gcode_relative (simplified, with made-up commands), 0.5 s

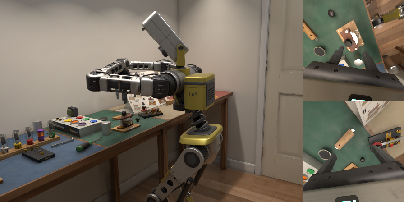R 506 -159 148, 0 -1 -100, -63 -77 1, 110. L 368 53 176, 0 0 -100, -67 74 -1, 59. Base. Camera -539 1303 501, 49 -84 -21, -87 -50 -4

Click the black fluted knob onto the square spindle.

T2 G91 G1 X-21.7 Y11.8 Z36.4 A-0.1 B-0.3 C0.0 S110.0
